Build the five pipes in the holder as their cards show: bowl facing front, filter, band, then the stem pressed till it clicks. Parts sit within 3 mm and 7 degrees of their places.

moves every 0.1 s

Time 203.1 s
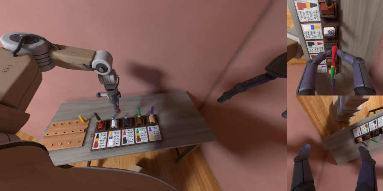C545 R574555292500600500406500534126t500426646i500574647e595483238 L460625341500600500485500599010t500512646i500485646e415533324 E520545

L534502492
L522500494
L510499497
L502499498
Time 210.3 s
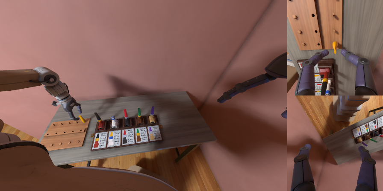C545 R575555292500600500406500534126t500426646i500574647e596483238 L392642340500600500486500599032t500524646i500475646e376544296 E520545

L501520499t500495500i500504500
L500519498t500495500i500504500
L500518498t500495500i500504500
L501512498t500495500i500504500
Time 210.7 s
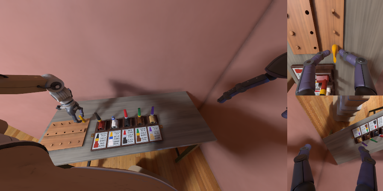C545 R575555292500600500406500534126t500426646i500574647e596483238 L392651340500600499486501599021t500517646i500480646e378546300 E520545

L501506498t500495500i500504500
L500502499t500495500i500504500
L500499499500499500500t500495500i500504500
L501498499t500500499i500504500
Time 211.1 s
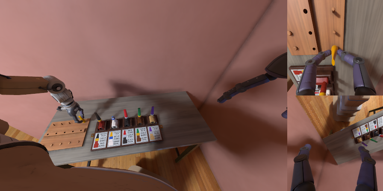C545 R575555292500600500406500534126t500426646i500574647e596483238 L392653340500600500485500599013t500513646i500483647e379547300 E520545

L501497499501499500500t500497498i500505498
L501492498t500493497i500511496
L501486498t500488496i500515494
L500481498t500489496
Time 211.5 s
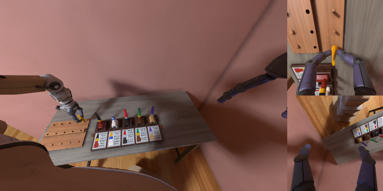C545 R575555292500600500406500534126t500426646i500574647e596483238 L392649340500600500485500599011t500512646i500485646e377546299 E520545

L502477500i500515494
L509474503
L519472506
L531472509
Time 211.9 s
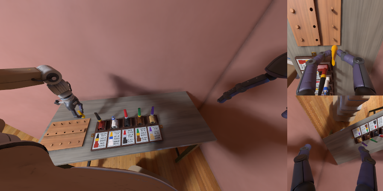C545 R575555292500600500406500534126t500426646i500574647e596483238 L398638342500600501485499599010t500511646i500485646e377544298 E520545

L540471511
L544470510
L544471506
L546473501
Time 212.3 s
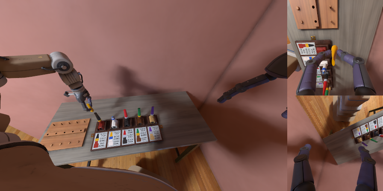C545 R575555292500600500406500534126t500426646i500574647e596483238 L414628346500600501485499599010t500511646i500485646e384539306 E520545

L548477497499501500500e526480521
L549487492e529480521
L548498486e528490519
L547506481
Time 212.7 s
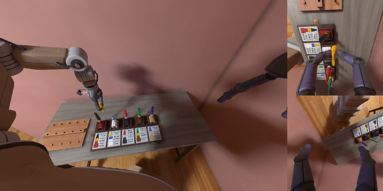C545 R575555292500600500406500534126t500426646i500574647e596483238 L437623343499600500486500599010t500511646i500485646e395532315 E520545

L543508479500500499500
L532506482
L519504487
L509501493
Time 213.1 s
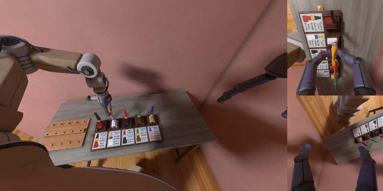C545 R574555292500600500406500534126t500426646i500574647e595483238 L449626337500600500486500599010t500511646i500485646e403533320 E520545

L503499497
hold
hold
hold
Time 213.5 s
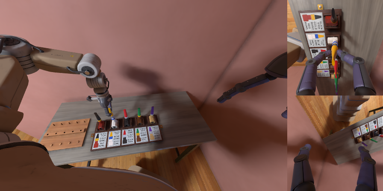C545 R574555292500600500406500534126t500426646i500574647e595483238 L449626336500600500486500599010t500511646i500485646e404534320 E520545

L500502500499500500500
L500505501498501500500
L500506500
L500506499
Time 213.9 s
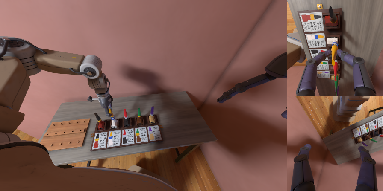C545 R574555292500600500406500534126t500426646i500574647e595483238 L449628337500600498487502599010t500511646i500485646e405535321 E520545

L501507498
L501509498
L500509499
L500506499
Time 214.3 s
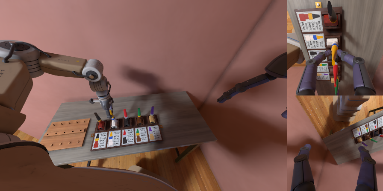C545 R574555292500600500406500534126t500426646i500574647e595483238 L449633337500600498487502599010t500511646i500485646e405537321 E520545

L501503499
L501500499
hold
hold
L500499498500499500500t500495498i500508497
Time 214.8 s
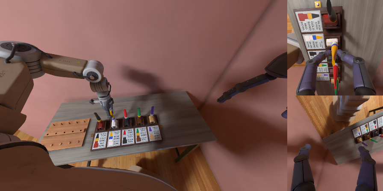C545 R574555292500600500406500534126t500426646i500574647e595483238 L449633337500600498487502599010t500511646i500485646e405538321 E520545

Lt500499500i500501500
Lt500502500i500498500
L501498499500499500500t500504500i500496500
Lt500513500i500490500
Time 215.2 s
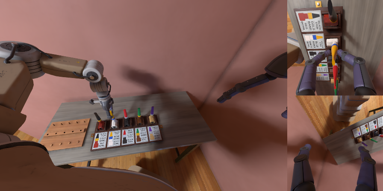C545 R574555292500600500406500534126t500426646i500574647e595483238 L449633337500600498485502599015t500514646i500482646e405538321 E520545

L500499499500499500500t500515500i500488500
L500501498500497500500t500511500i500493500
L501502498501494500500t500504500
L501505498501489500500
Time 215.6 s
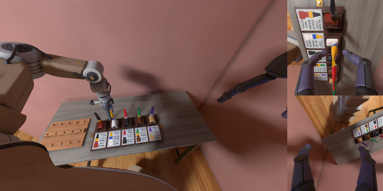C545 R574555292500600500406500534126t500426646i500574647e595483238 L449634337500600498480502598039t500528646i500473646e405539321 E520545

L500509498500485501500
L500510498500483501500e505504503
L501511498501482500500
L501511498501483500500
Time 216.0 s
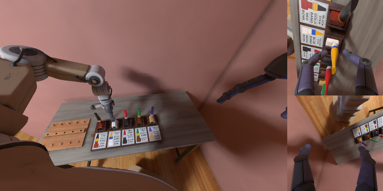C545 R574556292500600500406500534126t500426646i500574647e596483238 L449640336500600499457501590039t500528646i500473646e406542322 E520545

L500511498501483500500
L500511498501487500500
L500512498501491500500
L500512498
